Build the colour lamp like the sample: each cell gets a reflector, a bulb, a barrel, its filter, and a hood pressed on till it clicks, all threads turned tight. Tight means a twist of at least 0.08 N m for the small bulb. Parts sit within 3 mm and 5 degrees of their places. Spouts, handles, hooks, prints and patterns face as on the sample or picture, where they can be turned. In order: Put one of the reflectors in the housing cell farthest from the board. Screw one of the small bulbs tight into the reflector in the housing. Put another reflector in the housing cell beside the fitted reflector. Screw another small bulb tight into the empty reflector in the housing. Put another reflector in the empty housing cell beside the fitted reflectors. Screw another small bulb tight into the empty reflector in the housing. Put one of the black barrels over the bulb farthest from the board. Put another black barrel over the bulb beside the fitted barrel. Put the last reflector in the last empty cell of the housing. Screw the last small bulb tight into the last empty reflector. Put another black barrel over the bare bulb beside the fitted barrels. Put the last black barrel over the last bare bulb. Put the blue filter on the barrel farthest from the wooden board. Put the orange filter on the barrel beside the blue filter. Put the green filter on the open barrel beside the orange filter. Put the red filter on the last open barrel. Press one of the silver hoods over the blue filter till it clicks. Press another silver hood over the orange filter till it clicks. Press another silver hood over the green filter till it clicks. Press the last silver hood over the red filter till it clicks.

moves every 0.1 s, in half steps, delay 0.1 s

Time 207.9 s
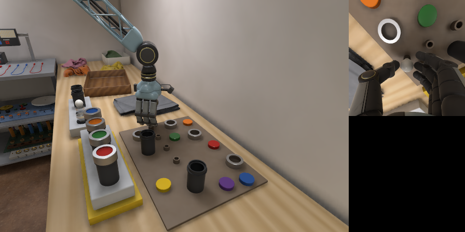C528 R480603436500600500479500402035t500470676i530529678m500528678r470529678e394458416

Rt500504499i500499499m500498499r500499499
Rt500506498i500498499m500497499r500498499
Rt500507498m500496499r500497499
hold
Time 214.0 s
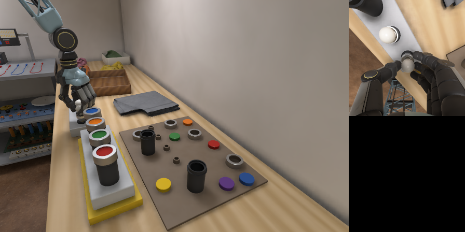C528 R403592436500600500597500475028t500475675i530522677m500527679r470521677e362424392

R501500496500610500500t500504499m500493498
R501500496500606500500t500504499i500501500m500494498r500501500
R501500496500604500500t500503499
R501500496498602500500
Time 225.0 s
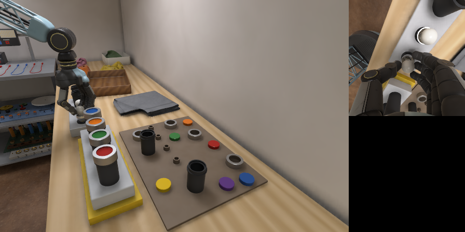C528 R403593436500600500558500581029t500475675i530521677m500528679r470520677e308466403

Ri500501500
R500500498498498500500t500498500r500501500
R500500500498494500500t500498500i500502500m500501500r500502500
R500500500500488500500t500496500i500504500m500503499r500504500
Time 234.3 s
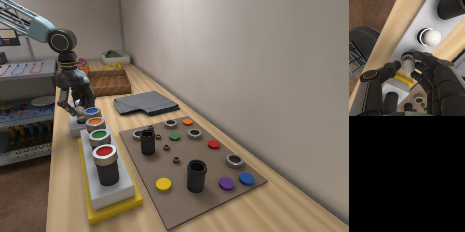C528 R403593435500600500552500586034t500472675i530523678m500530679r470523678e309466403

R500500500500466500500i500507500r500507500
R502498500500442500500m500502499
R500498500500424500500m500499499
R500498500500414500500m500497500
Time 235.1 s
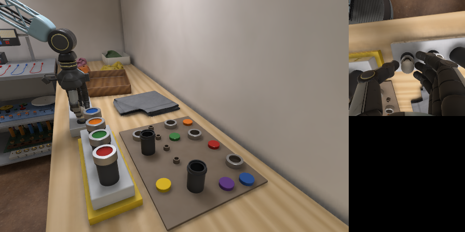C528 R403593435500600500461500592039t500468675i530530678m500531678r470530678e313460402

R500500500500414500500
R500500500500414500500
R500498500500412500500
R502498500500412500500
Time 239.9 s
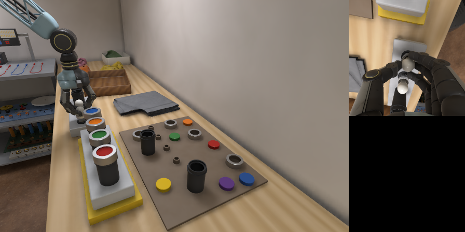C528 R404594437500600500413500451026t500477676i530512675m500527679r470512675e329444400

R498500487500592500500
R496500487498592500500
R496500487498590500500
R496500489500590500500
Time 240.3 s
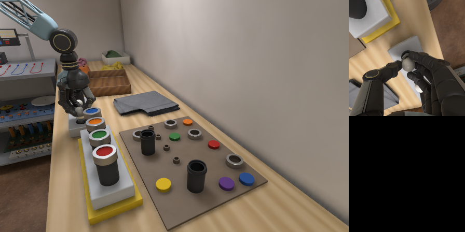C528 R404594436500600500401500515027t500477676i530512675m500528679r470512675e322450401

R496500491500588500500
R494500491500588502500e471530503
R493500493500588502500
R493500495500588502500
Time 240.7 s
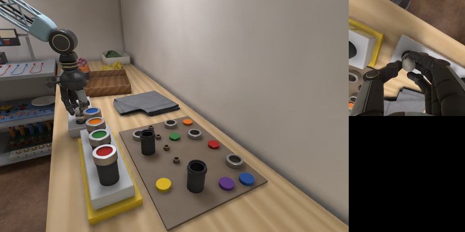C528 R405594435500600500429500571026t500478676i530512675m500528679r470512675e317456402

R492500497498588500500
R492500499498588500500
R492500501500584500500
R492500501502572500500
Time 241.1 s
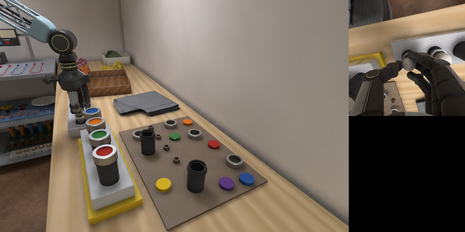C528 R404594434500600500484501599026t500479675i530511675m500528679r470512675e312461403

R493498503500556500500
R500500500500492500500
hold
hold
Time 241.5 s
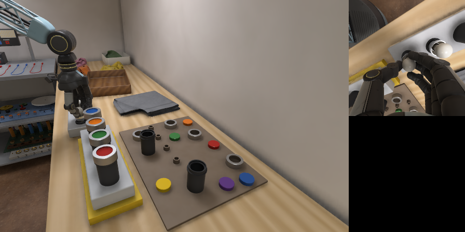C528 R404594434501600500501500600025t500479675i530512675m500528679r470512675e311463403

Rt500517493i500498500m500482495r500499500
hold
R500498502500500500500
R500498502500510500500
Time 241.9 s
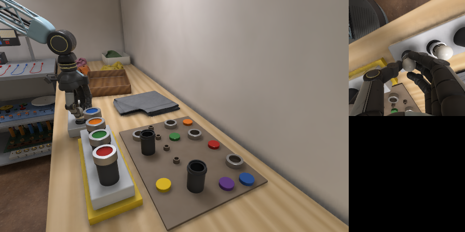C528 R404594434501600500500500600024t500479675i530511675m500528679r470511675e311462403

R500498502500524500500
R500498502500532500500
R500498502500532500500
R501498504500520500500
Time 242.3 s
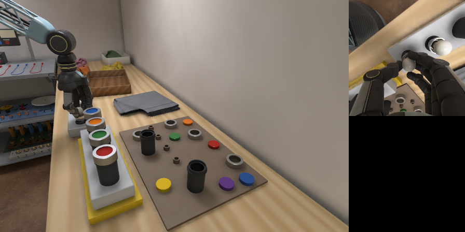C528 R404594434501600500517499599024t500479675i530510675m500527679r470511675e310463403

R501498504
hold
R501498504500502500500
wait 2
R501496504t500514495m500486496
Rt500505498m500495499
Rt500499500m500501500
R502496502r500501500
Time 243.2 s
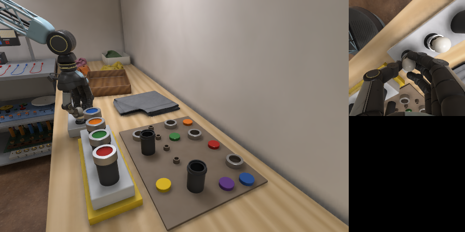C528 R404594434501600500523500597025t500479676i530509675m500527679r470511675e310464403

R502496502i500502500m500501500r500502500
Rt500501499i500503500m500501500
Rt500499499i500504500m500503499r500503500
Rt500495499i500512501m500505499r500510501
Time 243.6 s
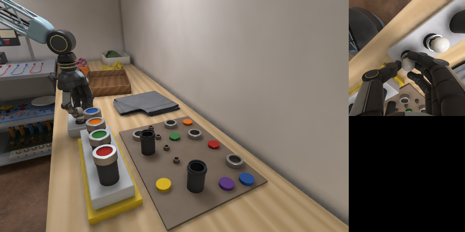C528 R404594434501600500523499597029t500476676i530510674m500529680r470513675e310464403

Rt500490499i500522503m500507499r500515502
Rt500486500i500524503m500508500r500517503
Rt500488500m500509499r500516502
Rt500493500i500508501m500505499
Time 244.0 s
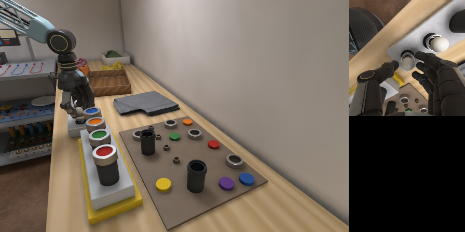C528 R404594434501600500523499597048t500465675i530532677m500536679r470528677e310464403

R500496498t500499500i500501500m500500499r500504500
R500484498t500498500i500503500m500502500r500504500
R502468498t500495500i500506500m500505500r500507500e496486489
R507440497500498500500t500491500i500509500m500509500r500510500e498468479
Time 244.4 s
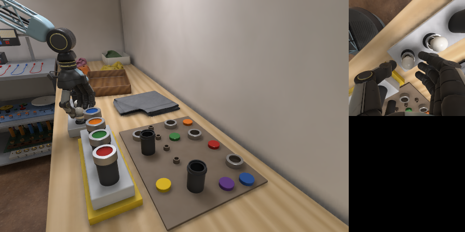C528 R404592434501600500523499597056t500461676i530537678m500540678r470537678e310463402

R515414495500494502500t500489500i500511500m500511500r500512500e503452474
R531400485500488500500t500490500i500509500e515442472
R549404475498482500500m500504500
R572422464498474500500m500500501
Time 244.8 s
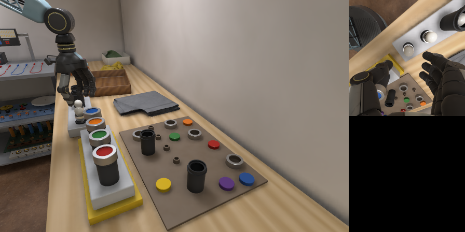C528 R408575432501600501517499598077t500450676i530549678m500551678r470548678e310454397

R591444458498468502500m500499500
R602474452498464502500
R607496451498462500500
R605514450500462500500
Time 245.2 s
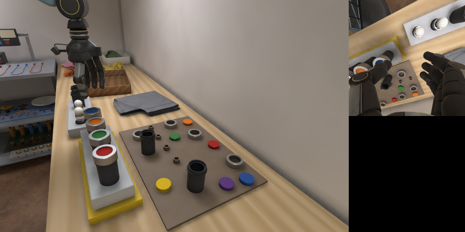C528 R427565423500600500494500600079t500448676i530550678m500550678r470549678e324443398

R605524450500462500500
R603534450500462500500
R601536449498464498500
R598538451500464498500
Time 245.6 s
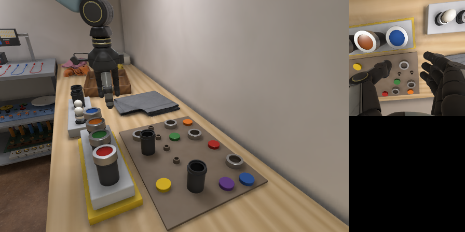C528 R448571413499600500467500594079t500448676i530550678m500550678r470549678e347441405

R600540451500464498500
R598544453500464498500
R594548454500466498500
R585552459500468500500
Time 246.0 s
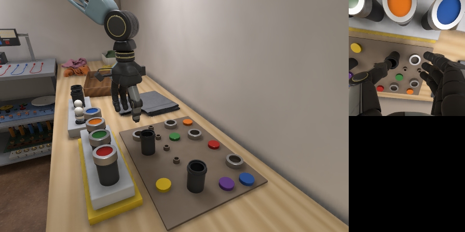C528 R468579403499600500444500583079t500448676i530550678m500550678r470549678e371444410

R572552462500474500500
R547542476500482498500
R523530488
R507514497500498498500
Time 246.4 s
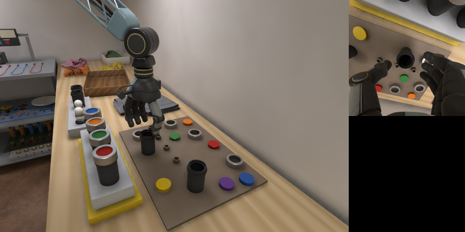C528 R481589396499600500431499572079t500448676i530550678m500550678r470549678e390450412

hold
hold
hold
hold
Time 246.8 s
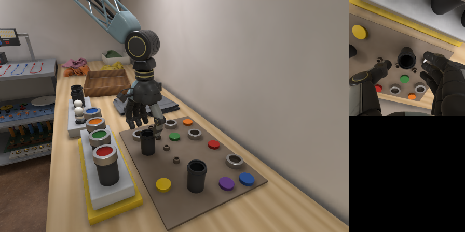C528 R481590396500600500431500572079t500448676i530550678m500550678r470549678e391451412

R500502500t500501500i500499500r500499500
R498518498t500504500i500496500m500496500r500496500
R498536498t500508500i500493500m500493500r500493500
R498546498t500510500i500490500m500490500r500490500
R500546498t500512500i500489500m500489500r500489500
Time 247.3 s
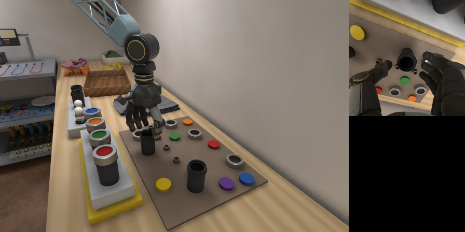C528 R481594396500600500431500572073t500451676i530547678m500547678r470546678e392453413

R498536498t500512500i500488500m500488500r500488500
R500524500t500512500i500488500m500488500r500488500
Rt500512500i500488500m500488500r500488500
Rt500498500i500489500m500501500r500489500
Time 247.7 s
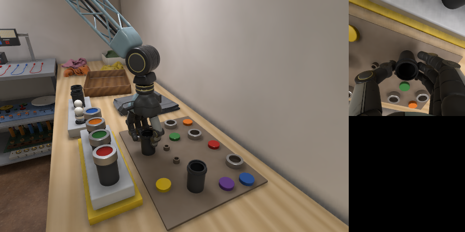C528 R481602396500600500431500572049t500463676i530533678m500535678r470533678e395457415

Rt500511497i500497499m500492498r500497499
Rt500525492i500494497m500485496r500493497
Rt500535486i500489495m500479494r500489495
Rt500532487i500490496m500476493
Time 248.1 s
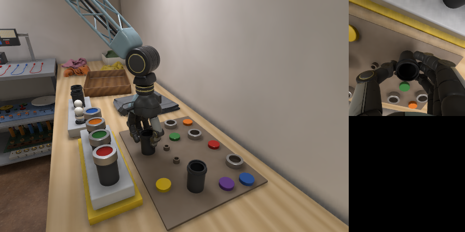C528 R481602396500600500431500572046t500467675i530524677m500537678r470524677e396457415

Rt500531487i500490497m500469491r500486495
Rt500530488m500468491
hold
Ri500492498
R500500500
R498488500
R498470502500498500500
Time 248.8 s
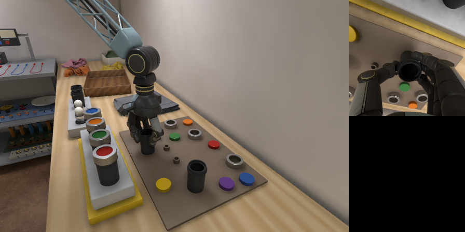C528 R481602395500600500431500572045t500470674i530520675m500539679r470523676e396457415

R491442506500494500500
R479418514500490500500
R460408527500484500500
R444412539500478500500
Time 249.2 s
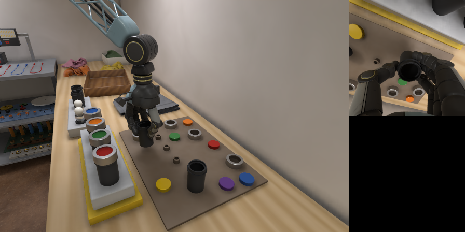C528 R479591397500600500428500570045t500470674i530520676m500539679r470523676e390450412

R428426550500470502500
R418438558500466502500
R411452563500462502500
R409462565500462502500
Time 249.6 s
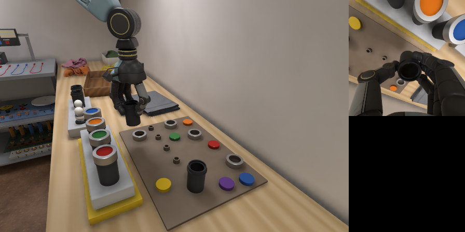C528 R465575407499600501416499554045t500470674i530520676m500539679r470523676e373438405

R407472564499462504500
R406480566501460504500
R406484566501460504500
R406488566502460502500
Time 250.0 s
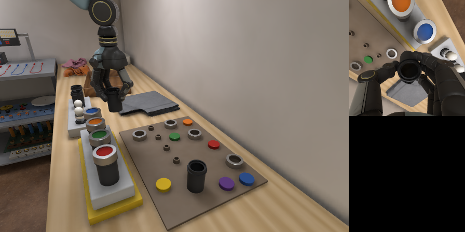C528 R446569420498600500404498529045t500470674i530520676m500539679r470523676e357431399

R404490568500460502500
R404492568500460502500
R406494566501460504500
R406498566501460504500
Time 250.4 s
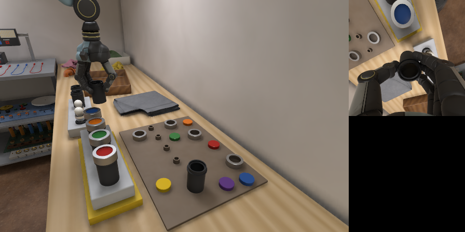C528 R427567434497600499400497500045t500470674i530520676m500539679r470523676e345429394

R406500566500462502500
R406502566500462502500
R411508561500464502500
R423516553501468504500
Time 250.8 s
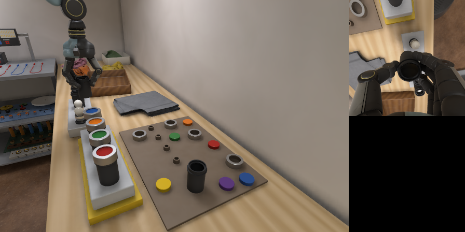C528 R407567448496600498404495473045t500470674i530520676m500539679r470523676e337429391

R449522535502478502500
R472522519502488502500
R490512508
hold
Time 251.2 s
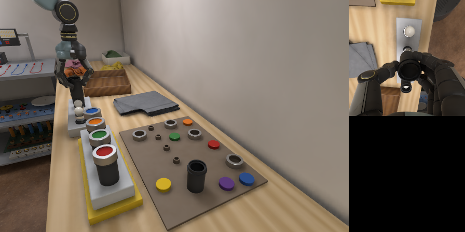C528 R396570456495600497410494457045t500470674i530520676m500539679r470523676e333432393

R500500500
hold
hold
Rt500529489m500467490r500487496
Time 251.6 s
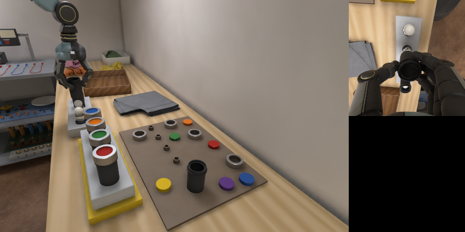C528 R396571456494600497410494457045t500470674i530520676m500539679r470523676e333433393

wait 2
R501510496500498498500
R499524494498498498500
R497540495498500498500
R498548500
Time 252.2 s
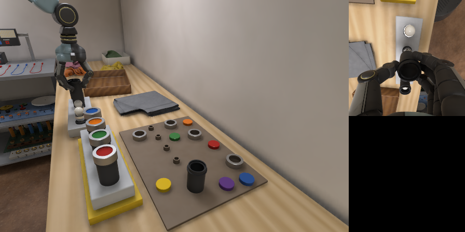C528 R395573455495600497410494456045t500470674i530520676m500538678r470522676e333434394

R500552498e508522524
R502552498
R502546500
R500540500
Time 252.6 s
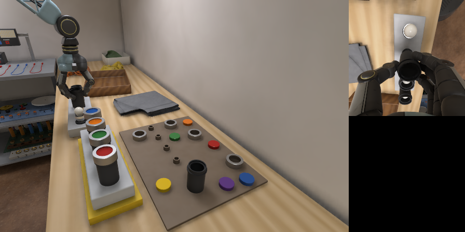C528 R395584455496600496410495456045t500470674i530520676m500538678r470522676e334439399

R498532500
R500526498
R500522500
R500518500
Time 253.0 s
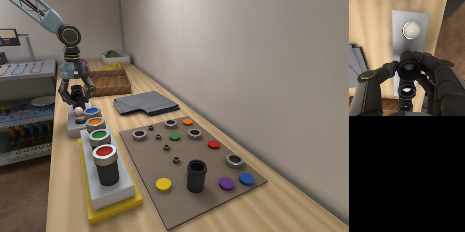C528 R395591455496600496410495456045t500470674i530520676m500538678r470522676e335443402

R500520500
R502520500
R502516500t500531487i500491497m500473494
hold
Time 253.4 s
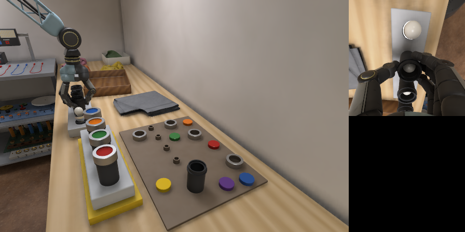C528 R395593455495600497410495456045t500470674i530520675m500539678r470522676e335444403

hold
R500510500t500516495i500496499m500485498r500493498
R500506500t500499500i500499500m500499500r500499500
R500506500i500501500m500499500r500499500
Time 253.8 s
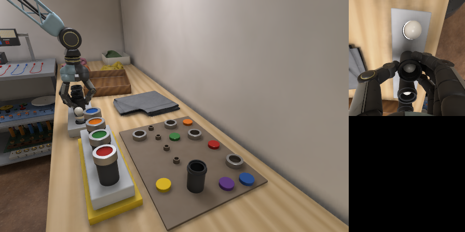C528 R395593455495600497410494456046t500471674i530520676m500540679r470523677e335444403

Rt500499500m500500499r500500499
Rt500499500i500501500m500500499r500501500
Ri500501500
Rt500495501i500506501m500504501r500505501
Rt500489501i500517502m500508500r500516501
Rt500485501i500527502m500511500r500523501
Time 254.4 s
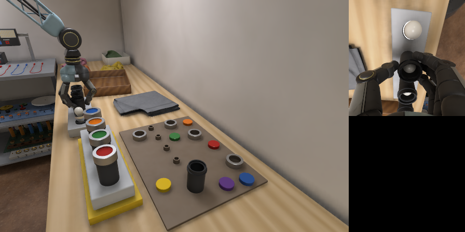C528 R395594455495600497410494456054t500466674i530524676m500544679r470527677e335444403

Rt500486501i500526501m500510499r500522501
Rt500489501i500514501m500508500r500512501
Rm500504500
R500496500i500499500m500501500r500500501
